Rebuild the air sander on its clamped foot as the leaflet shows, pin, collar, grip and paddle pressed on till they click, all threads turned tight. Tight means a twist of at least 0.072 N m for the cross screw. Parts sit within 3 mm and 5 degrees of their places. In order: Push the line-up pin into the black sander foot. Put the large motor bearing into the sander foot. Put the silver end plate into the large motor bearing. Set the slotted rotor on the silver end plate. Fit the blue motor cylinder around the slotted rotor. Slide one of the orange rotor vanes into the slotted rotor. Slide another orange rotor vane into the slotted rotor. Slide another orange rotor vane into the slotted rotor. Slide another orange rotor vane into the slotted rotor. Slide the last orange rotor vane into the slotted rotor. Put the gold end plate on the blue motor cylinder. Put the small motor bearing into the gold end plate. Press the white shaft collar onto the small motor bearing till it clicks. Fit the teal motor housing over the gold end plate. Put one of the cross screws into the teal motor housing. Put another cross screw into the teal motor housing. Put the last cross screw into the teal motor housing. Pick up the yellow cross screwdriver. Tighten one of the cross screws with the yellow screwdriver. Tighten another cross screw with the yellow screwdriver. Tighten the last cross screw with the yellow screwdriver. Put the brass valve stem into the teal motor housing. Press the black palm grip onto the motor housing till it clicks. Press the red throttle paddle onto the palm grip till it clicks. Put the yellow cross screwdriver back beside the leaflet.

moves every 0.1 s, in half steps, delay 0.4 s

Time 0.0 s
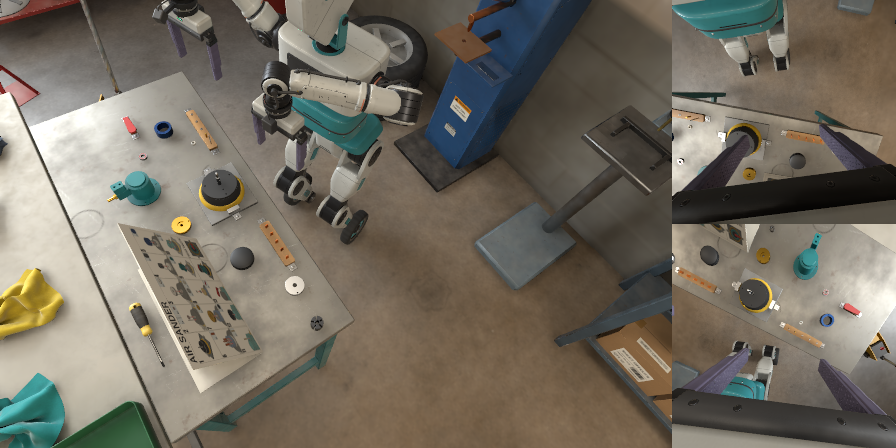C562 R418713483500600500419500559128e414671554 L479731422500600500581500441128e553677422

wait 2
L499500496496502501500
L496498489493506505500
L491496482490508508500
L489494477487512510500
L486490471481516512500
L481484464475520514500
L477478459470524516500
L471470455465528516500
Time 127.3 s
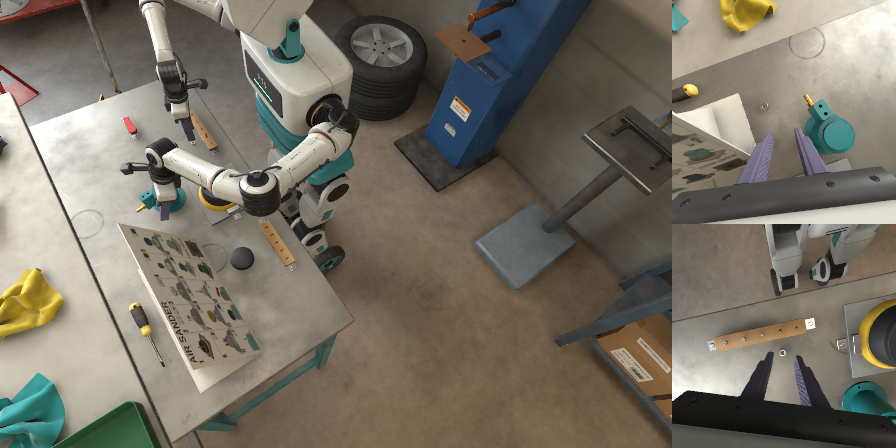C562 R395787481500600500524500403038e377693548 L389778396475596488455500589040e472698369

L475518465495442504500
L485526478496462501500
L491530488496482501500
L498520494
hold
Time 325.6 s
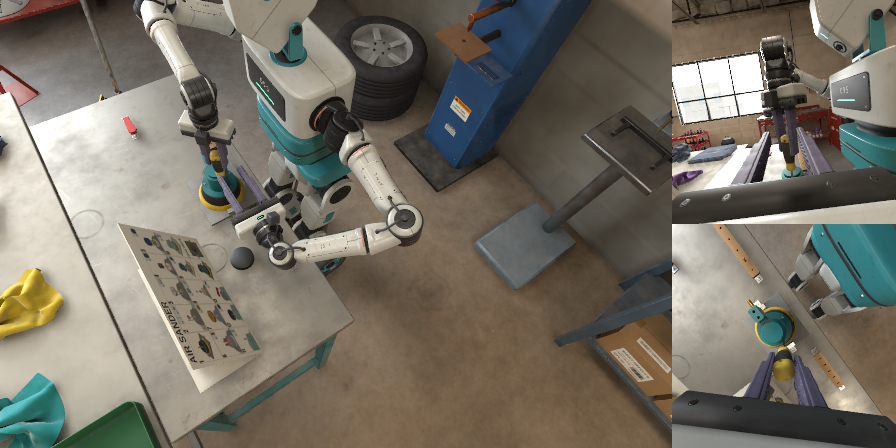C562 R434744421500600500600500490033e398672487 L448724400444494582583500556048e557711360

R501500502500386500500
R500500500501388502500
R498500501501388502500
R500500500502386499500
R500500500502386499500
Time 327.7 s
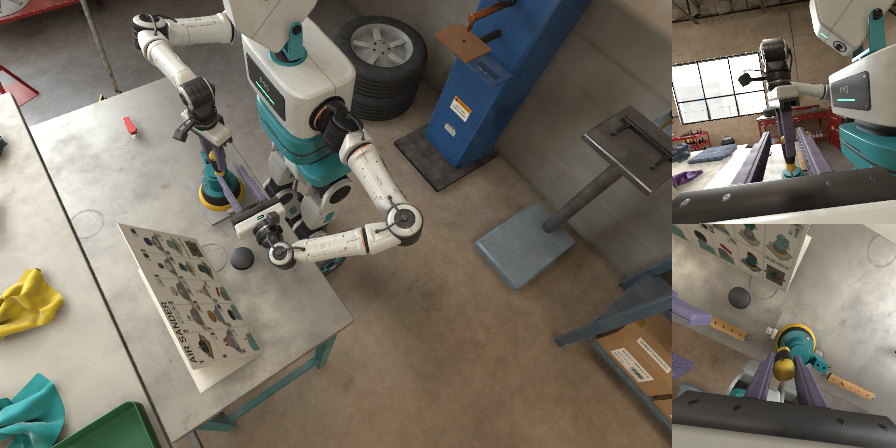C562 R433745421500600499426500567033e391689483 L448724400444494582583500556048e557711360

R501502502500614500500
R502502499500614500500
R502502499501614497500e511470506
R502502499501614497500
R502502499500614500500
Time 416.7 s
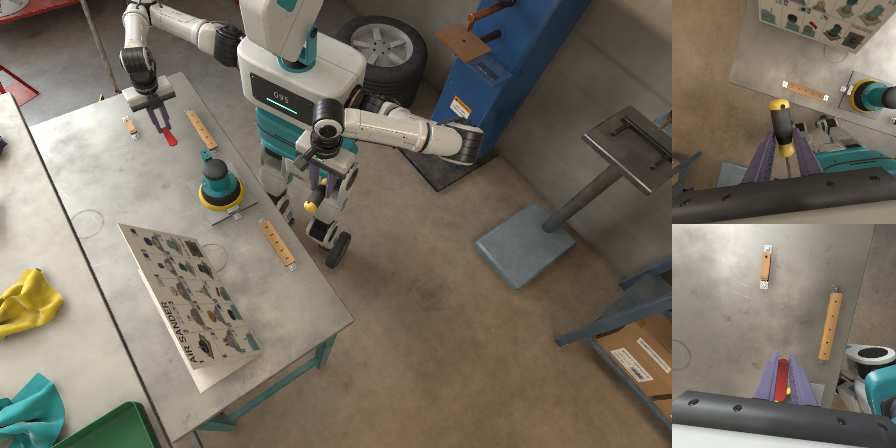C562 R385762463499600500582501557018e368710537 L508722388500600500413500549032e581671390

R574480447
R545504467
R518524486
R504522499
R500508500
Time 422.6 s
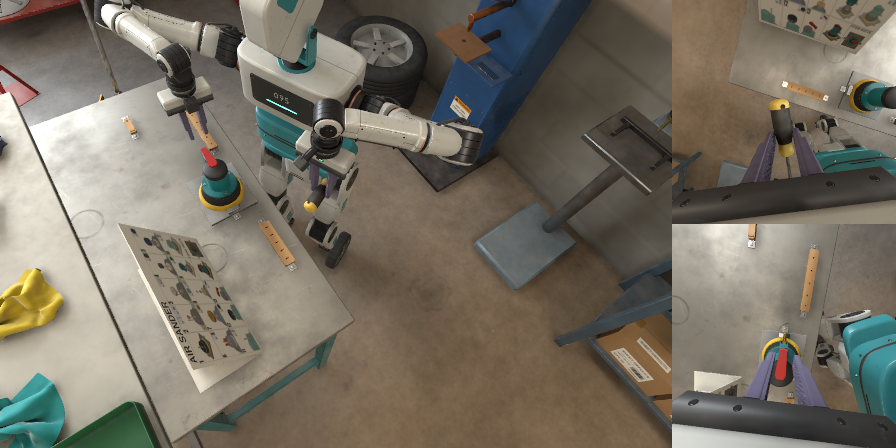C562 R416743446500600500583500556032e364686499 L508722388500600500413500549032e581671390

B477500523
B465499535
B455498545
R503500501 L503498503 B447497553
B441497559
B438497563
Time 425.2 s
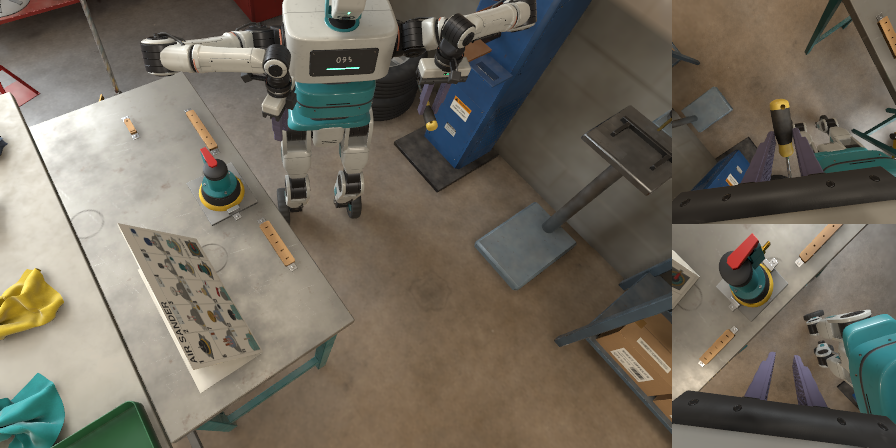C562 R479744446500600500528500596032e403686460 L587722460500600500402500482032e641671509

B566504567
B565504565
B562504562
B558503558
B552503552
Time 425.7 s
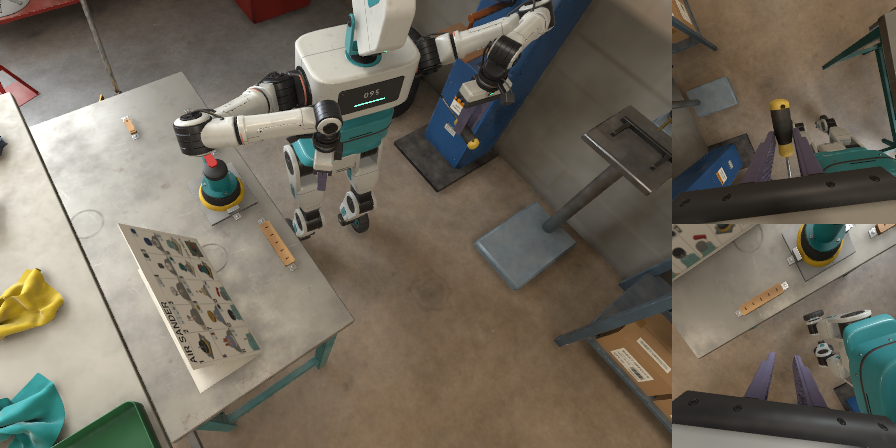C562 R512744405500600500503500600032e435686399 L613722445500600500409500458032e652671507

B545502545
B538501538
B530501530
R496500501 B521501522
L498498501 B512500512
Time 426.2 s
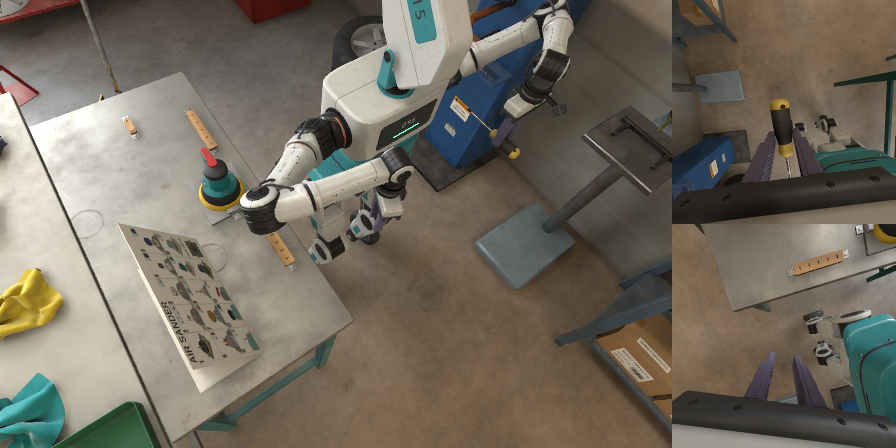C562 R549744376500600500481500598032e477686352 L638722438500600500421500439032e664671507

hold
B504500498
B509500495
B516500492
B523500489
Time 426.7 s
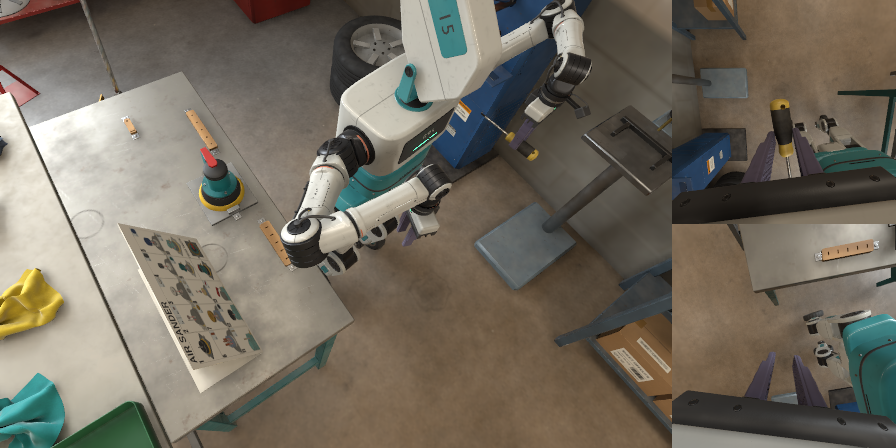C562 R565744368500600500472500596032e498686335 L649722437500600500427500432032e668671507

B528499486
B533499483
L499500498 B538499481
B543500479
B547499476
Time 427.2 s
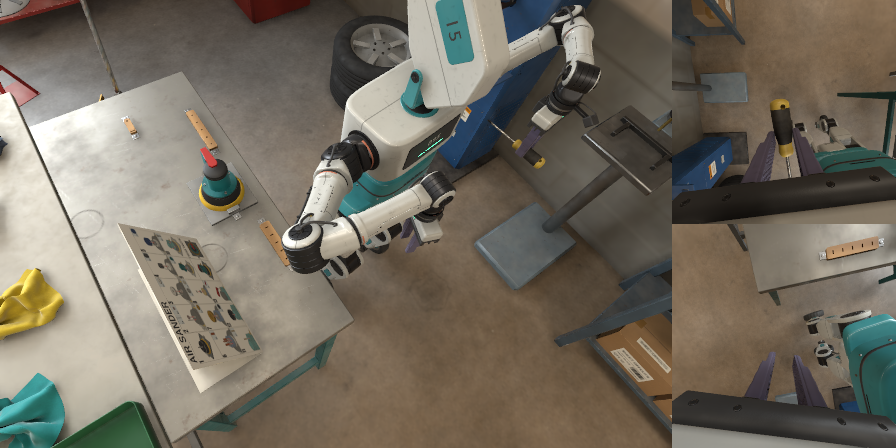C562 R568744362500600500475500597032e500686331 L653722428500600500425500434032e674671500

R499500498 B552499474
B556498472
B559498470
B562498468
B565498467
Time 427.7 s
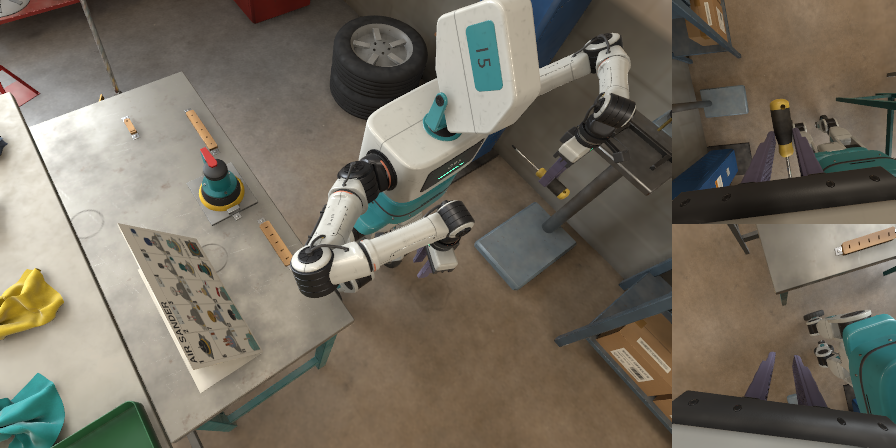C562 R575744343500600500483500599032e504686319 L665722402500600500420500441032e691671474

B567498466
B569498465
L499500498 B570498464
B572498463
B572497463
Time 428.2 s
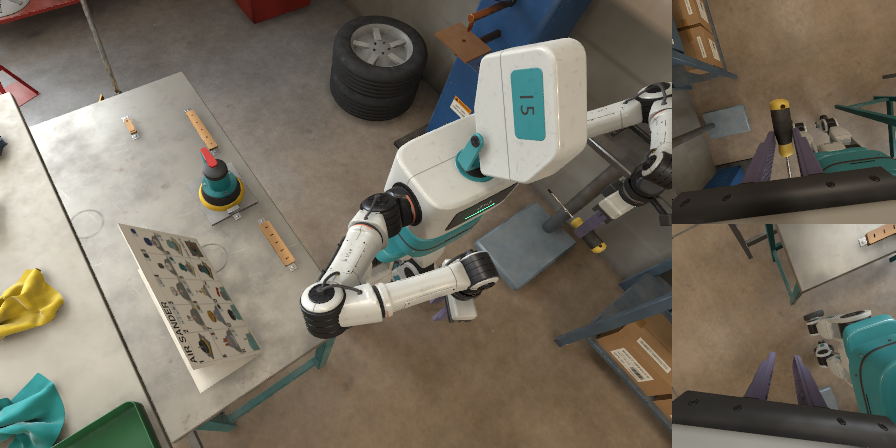C562 R583744315500600500495500600032e510687300 L680722363500600500413500451032e714671431

B572497463
B572498463
B571498464
B570498465
B568498466
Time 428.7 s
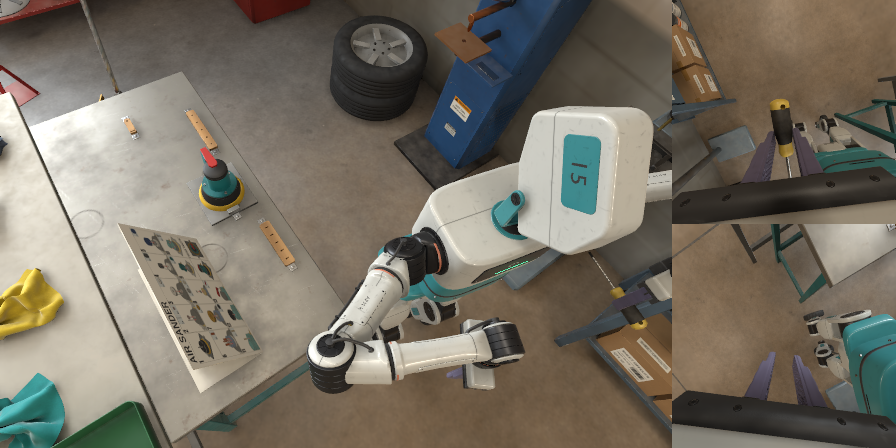C562 R588744281500600500510500600032e513687277 L691722315500600500407500463032e733671378

B566498466
B563498468
B559498470
B556498471
B552499473
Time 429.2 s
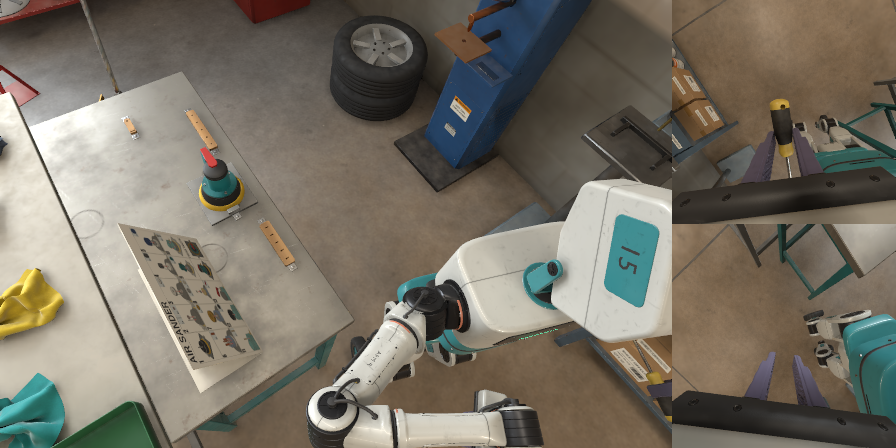C562 R588744248500600500523500597032e513687254 L694722267500600500403500476032e746671324

B548499476
R501500502 B544499478
B539499480
B534500483
L501498504 B528500485
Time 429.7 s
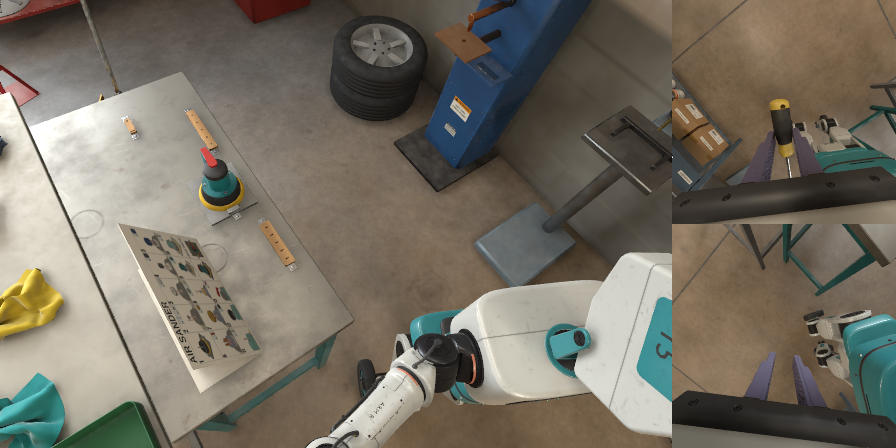C562 R584744221500600500534500594032e511687235 L692722228500600500401500488032e750671277

B523500488
B517500491
B512500494
hold
B502500498
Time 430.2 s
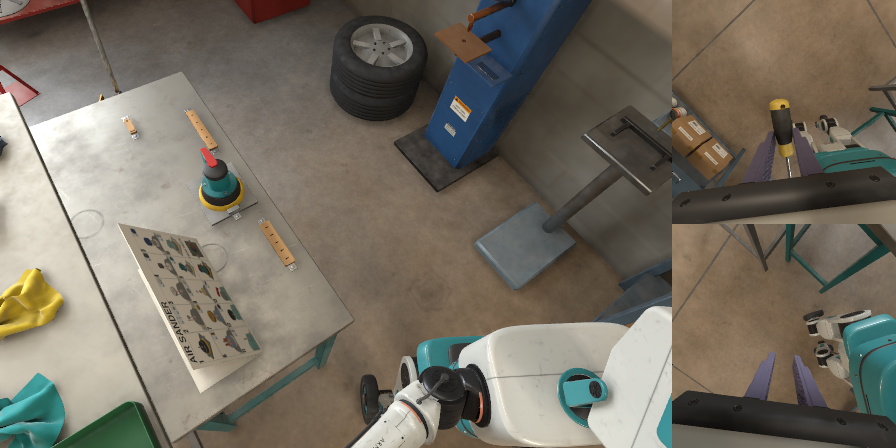C562 R581744205500600500540500592032e509687223 L689722204500600500400500494032e750671248

B501500496
B502500491
B504500487
B506500482
B507500478
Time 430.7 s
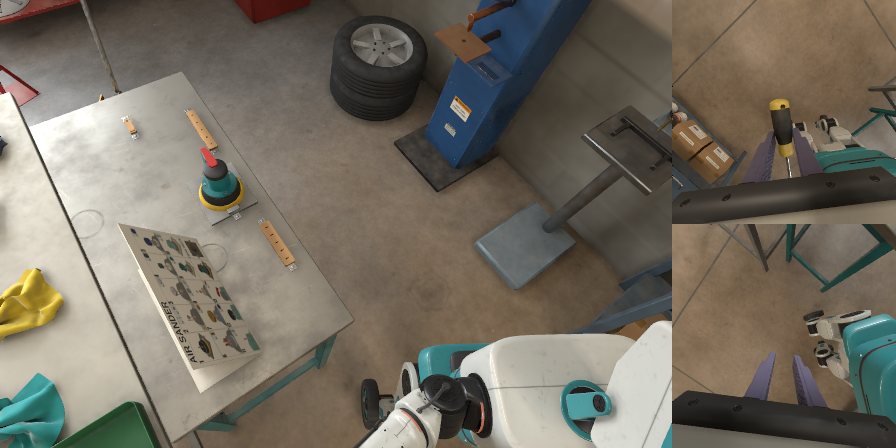C562 R580744202500600500542500591032e508687220 L688722199500600500400500496032e749671240

L497500499 B508500474
B508499470
B509499465
B511500461
B512500458
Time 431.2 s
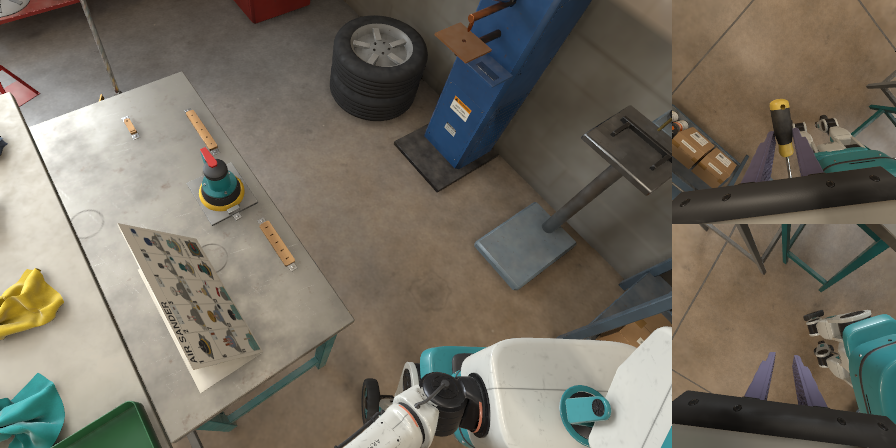C562 R575744202500600500548500588032e505687224 L683722193500600500400500503032e747671231

L501500497 B513499454
B514499450
B515499446
B516499443
B517499440
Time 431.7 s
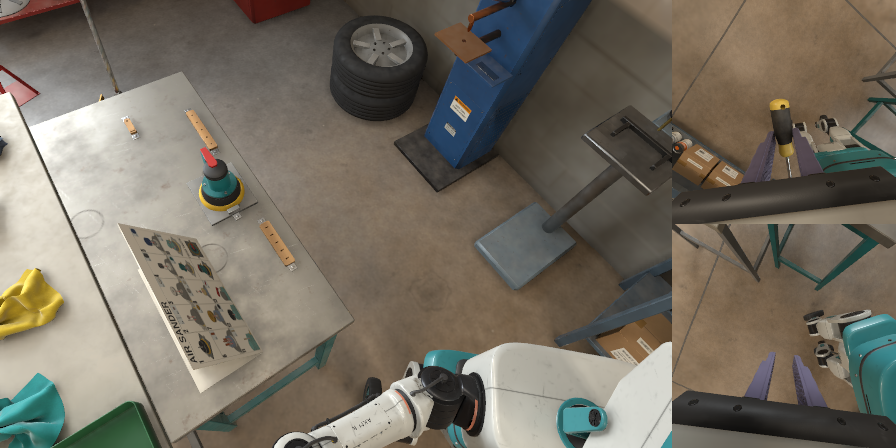C562 R565744205500600500560500580032e498687236 L670722180500600500401500517032e739671209

R498500501 B518499437
B518499434
B519499432
B520499429
B521499426
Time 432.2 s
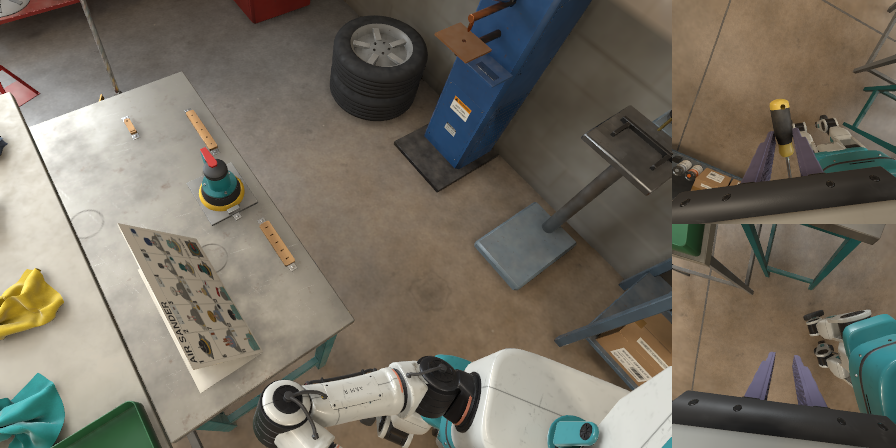C562 R550744211500600500576500565032e492687256 L647722164500600500408500538032e722671178

L498500501 B521499424
B521498423
R501500502 B522498421
B523498419
B523498417
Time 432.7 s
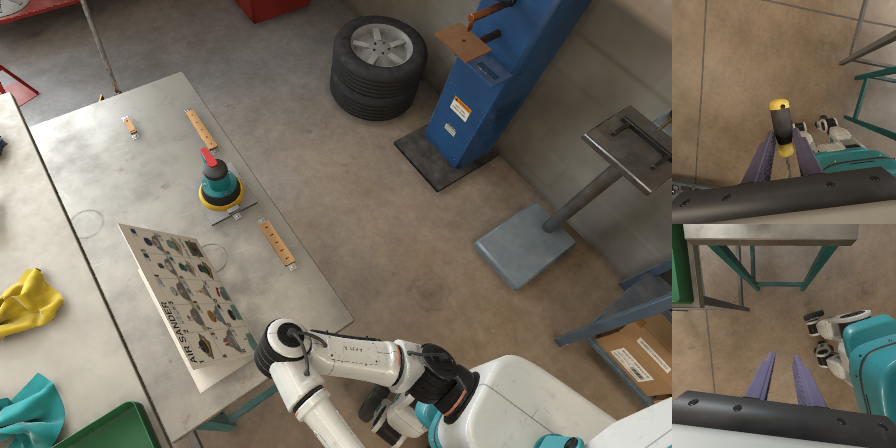C562 R534744224500600500591500542032e491687282 L615722152500600500421500562032e692671146

B523498416
B523499416
B524499416
B524498415
B524498414
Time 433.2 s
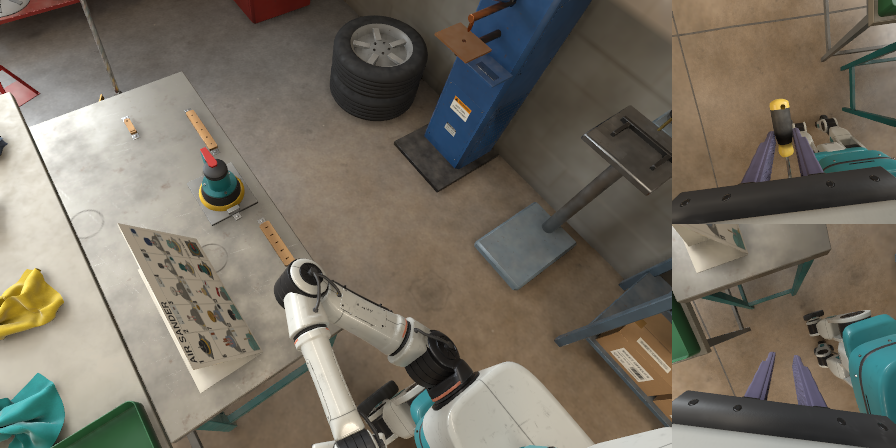C562 R521744243500600500599500512032e498687311 L576722150500600500444500583032e647671121

B524498414
R501500502500502500500 B524498415
R500500500 B524498415
B523498416
B523498417
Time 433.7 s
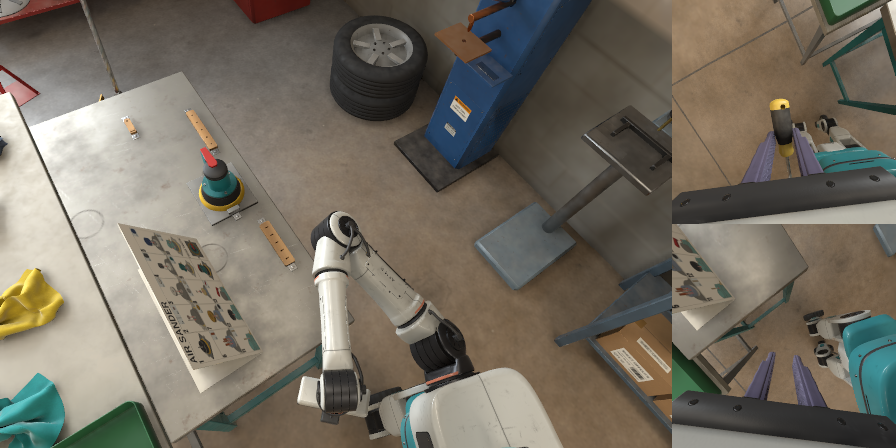C562 R515744266500600500598500479032e515687338 L536722160500600500474500597032e594671109

B523498418
B522499420
B522499421
B522499423
B521498425
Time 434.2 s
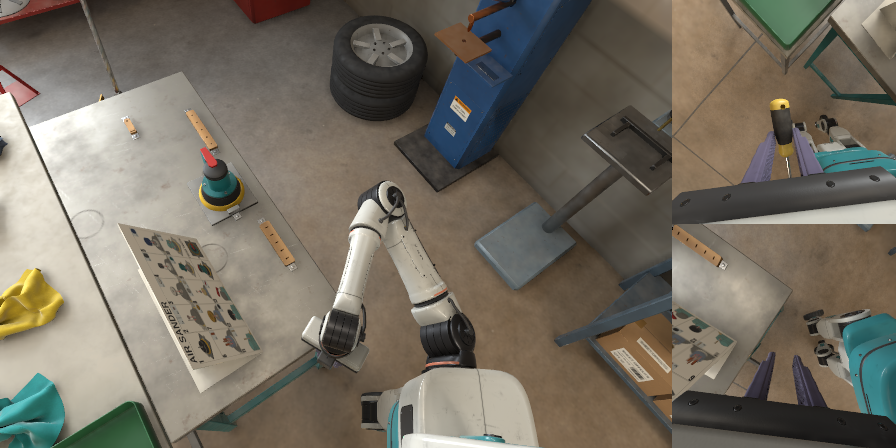C562 R516744290500600500585500448032e539687359 L502722183500600500507500600032e541671116

B520498427
B520499430
B519499432
B518499435
R500500500 B517499438
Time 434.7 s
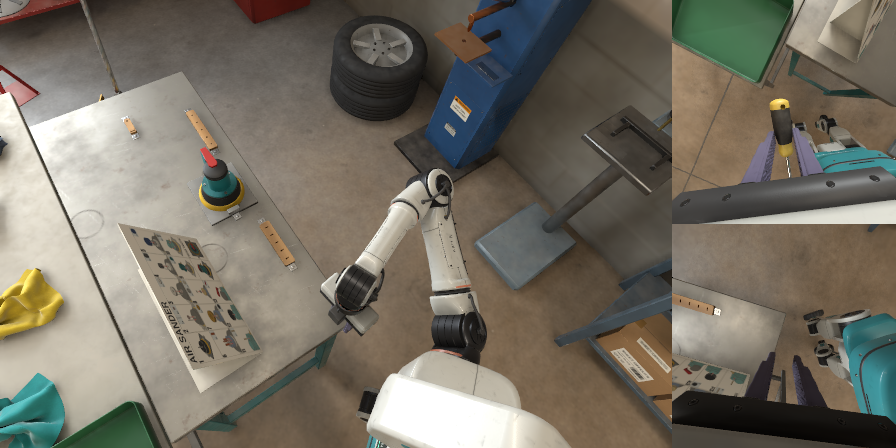C562 R524744311500600500566500425032e567687369 L479722212500600500536500593032e496671137

B516499441
B516499444
B515499448
B514500452
B512500455
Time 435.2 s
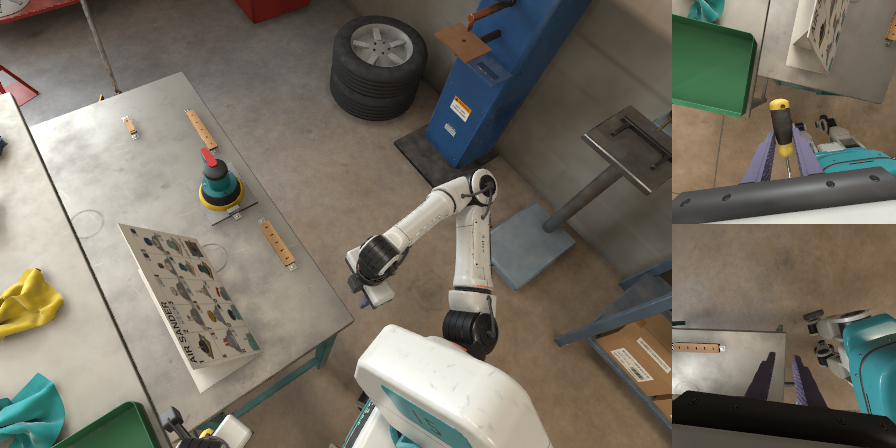C562 R535744326500600500545500411032e592687371 L467722242500600500558500581032e464671166

B511500459
B510499463
B510499467
L499500498 B508500471
B507500475
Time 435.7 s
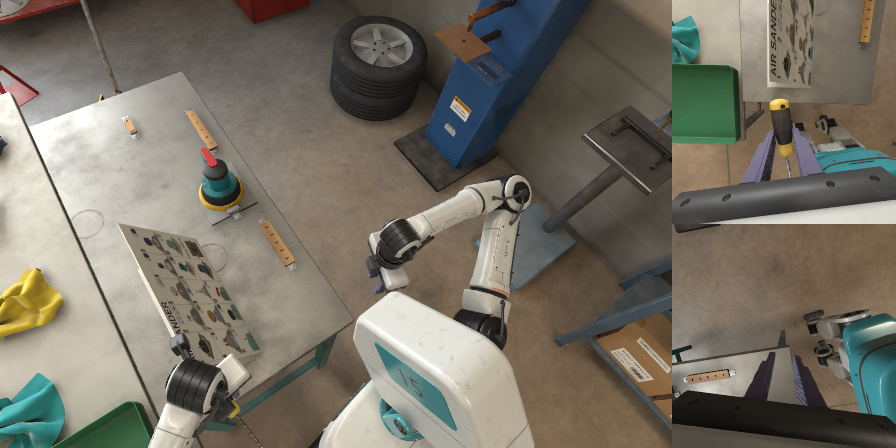C562 R546744335500600500528500404032e611687369 L463722265500600500573500569032e445671192

B506500479
R500500500500498500500 B505500484
R498500501 B503500488
B502500493
B501500497
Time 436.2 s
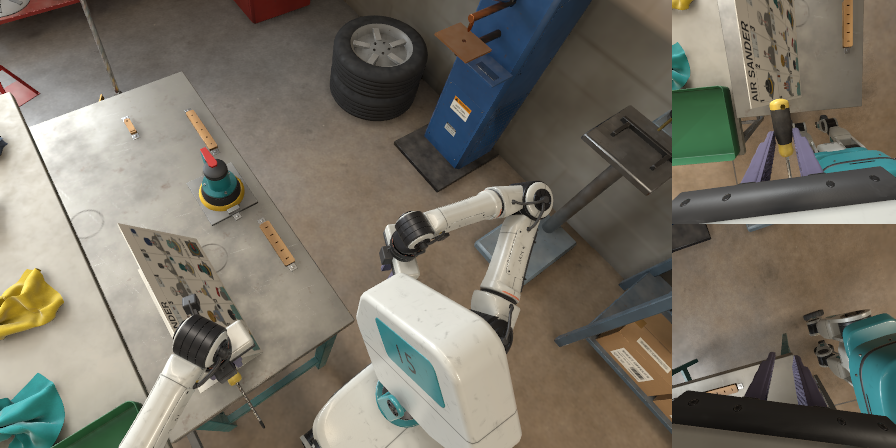C562 R553744339500600500516500401032e622687365 L462722279500600500580500560032e436671210

hold
hold
L494482502
L481468507502500499500
L451478524504500499500
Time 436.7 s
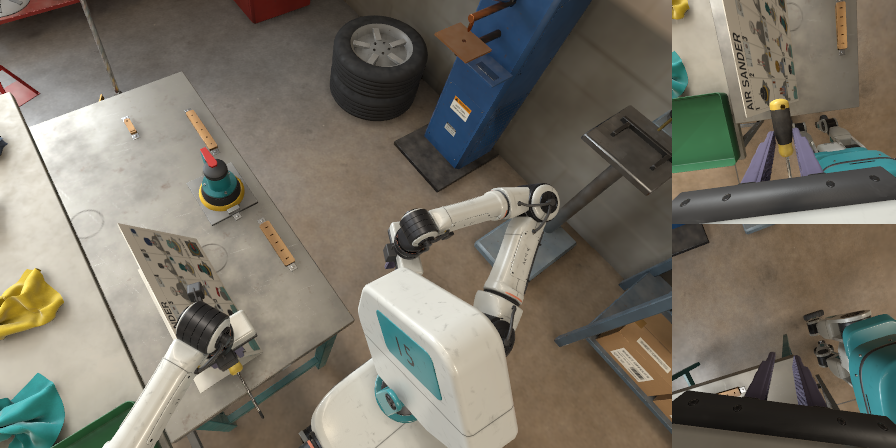C562 R555744340500600500514500401032e625687364 L463722283500600500582500557032e433671216

L420496538506500498500
L402506546507500495500
L394508549509502496500e489518511
L393508549510502498500
L393506549510500498500
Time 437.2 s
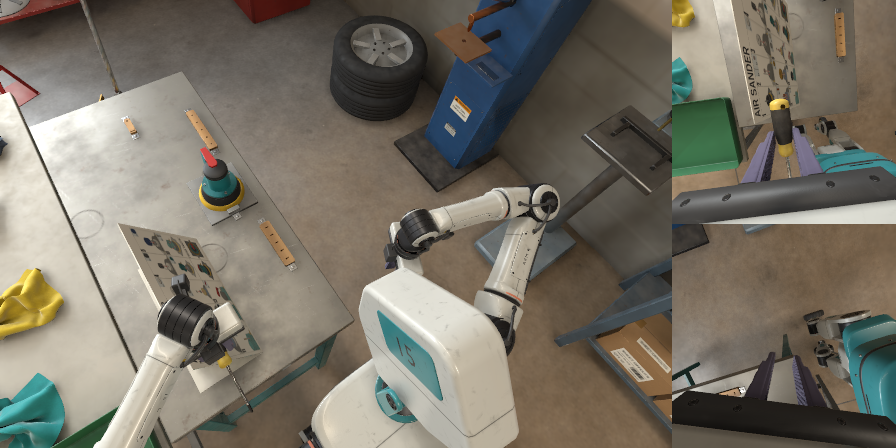C562 R555744340500600500514500401032e625687364 L455718287501600502582498557032e433671217

L391508552510500498500
L391508552510500498500
L391508552510500498500
L393508551511500500500e501504562
L397518550511500500500e504508569
